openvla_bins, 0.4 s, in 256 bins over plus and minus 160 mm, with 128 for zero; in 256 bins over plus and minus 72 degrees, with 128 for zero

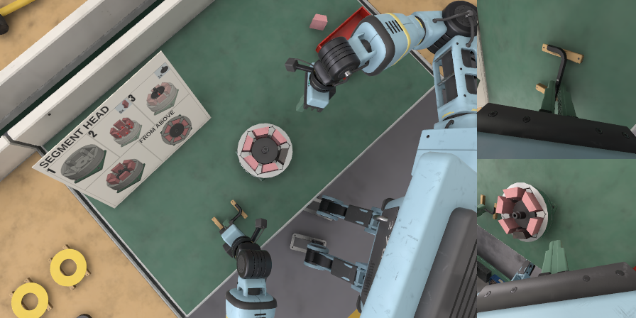R 174 -145 903, -22 36 91, 12 -91 39, 0. L -31 206 1007, -34 -28 90, 58 68 44, 7. Base. Camera 1042, 0 -10 -99

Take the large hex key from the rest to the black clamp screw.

128 128 128 128 128 128 0 128 125 100 128 128 128 0 128 128 128
